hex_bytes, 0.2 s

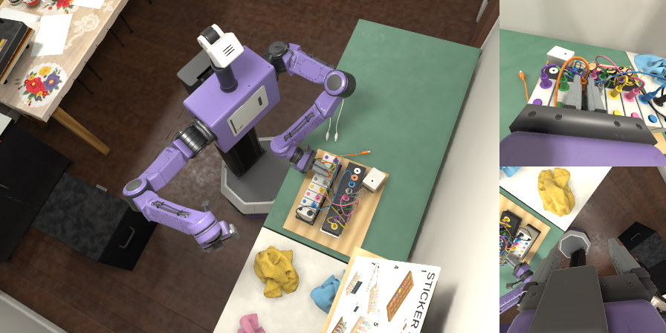R -308 1281 251, 0 100 0, -92 0 -40, 94. L 54 1539 565, 82 37 -44, -47 0 -88, 12. Base. Camera 2490, -15 92 36, 99 17 0

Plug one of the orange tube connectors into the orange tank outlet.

8008008008008008000007DD7FC810800800800FFB800800800
